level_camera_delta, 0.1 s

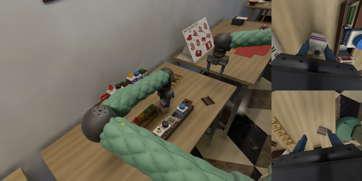R 441 626 875, 0 100 0, 74 0 -67, 70. L 116 740 749, 0 100 0, 50 0 -87, 49. Camera 807, -6 64 77, 100 9 0

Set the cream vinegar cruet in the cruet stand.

R500500500 L504462493500498500490
